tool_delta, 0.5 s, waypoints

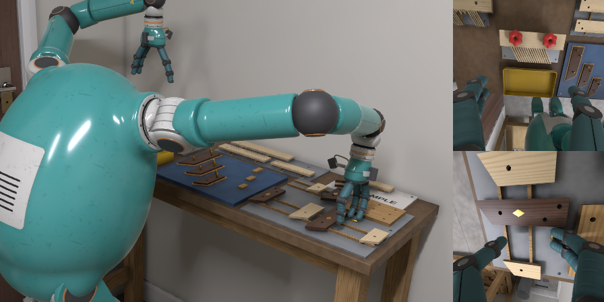R 333 617 1281, -12 98 -17, 59 21 78, 70, tips 0 -44 144, 12 43 145, -12 43 145. L -209 403 1791, 0 100 0, 79 0 -61, 126, tips 0 75 145, 12 -74 147, -12 -74 147. Base. Camera 640, 2 34 94, 100 -5 0

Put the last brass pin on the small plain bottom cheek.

R500499502501500500499t500501499i500500501m500500501 L500500500 B500500500
